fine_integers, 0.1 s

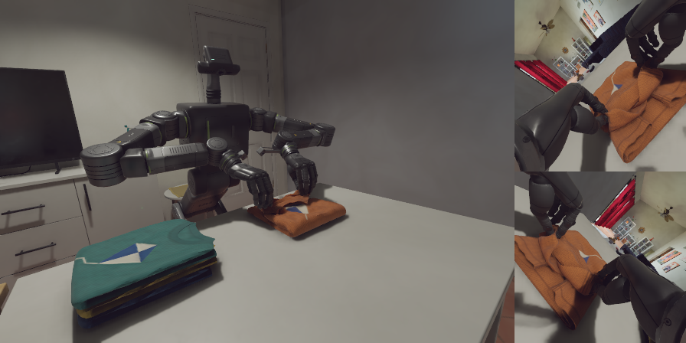R 503 -88 49, 34 5 -94, 87 37 33, 0, tips 18 46 122, 22 61 127, 3 57 125, -13 50 122, -28 51 109. L 506 70 49, 34 -7 -94, -89 30 -34, 0, tips 16 -39 124, 22 -52 126, 9 -53 127, -13 -47 122, -28 -49 109. Base. Camera 1021 -463 293, -80 55 -22, 58 81 -7
50321,-8806,4926,15961,23735,3399,0,1809,4580,12155,2229,6125,12675,290,5678,12542,-1252,4970,12165,-2767,5143,10899,50618,6952,4939,-16876,23365,-3826,0,1572,-3880,12404,2235,-5244,12622,892,-5309,12686,-1275,-4684,12185,-2785,-4921,10915,0,0,0

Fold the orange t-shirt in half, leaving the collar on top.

50252,-8784,4861,15914,23792,3341,0,2038,7318,10557,1928,3478,11517,466,4631,11987,-1253,5117,12166,-2814,5292,10950,50574,6968,4888,-16873,23364,-3833,0,2006,-7521,10399,1881,-3031,11512,507,-4009,11960,-1273,-4825,12181,-2831,-5019,10965,11,3,0
